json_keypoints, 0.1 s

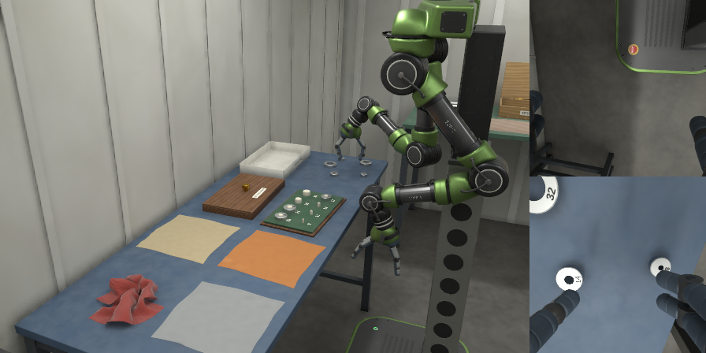R 364 -369 953, -3 0 -100, -96 -27 3, 69, tips 0 -43 146, 12 42 147, -12 43 147. L 116 212 804, 19 -6 -98, -98 7 -20, 126, tips 0 75 145, 12 -74 147, -12 -74 147. Base. Camera -122 1648 1690, 38 -85 -38, -91 -40 -1
{"right": {"points": [367.6, -368.7, 1072.4, 406.3, -357.2, 951.0, 320.9, -381.4, 954.0], "thumb": [0.0, -43.5, 145.6], "index": [11.5, 42.3, 146.7], "middle": [-11.5, 42.5, 146.7]}, "left": {"points": [93.1, 219.5, 921.3, 44.7, 217.2, 789.4, 187.6, 206.4, 818.1], "thumb": [0.0, 75.2, 145.4], "index": [11.5, -74.1, 146.5], "middle": [-11.5, -74.1, 146.5]}, "base": [0.0, 0.0, 0.000]}

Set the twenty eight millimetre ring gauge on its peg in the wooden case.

{"right": {"points": [357.0, -423.3, 1072.1, 396.9, -417.4, 950.4, 307.6, -432.0, 954.1], "thumb": [0.0, -43.7, 145.6], "index": [11.5, 43.0, 146.7], "middle": [-11.5, 43.5, 146.7]}, "left": {"points": [93.3, 219.6, 921.2, 44.8, 217.4, 789.4, 187.7, 206.5, 818.0]}, "base": [0.0, 0.2, 0.000]}
